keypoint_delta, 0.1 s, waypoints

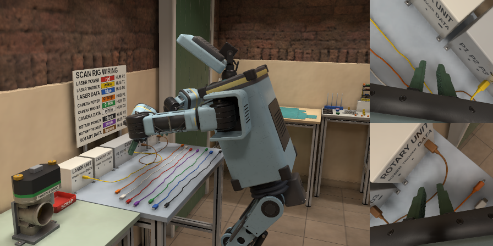R -115 541 2035, -22 91 36, 85 0 53, 22. L -260 538 1664, -41 91 -10, -25 -1 97, 22. Base. Camera 1454, 0 23 97, 100 -1 0

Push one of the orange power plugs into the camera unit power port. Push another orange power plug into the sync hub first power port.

R516500507517500518525500500 L491500446500500472519499479 B500500500
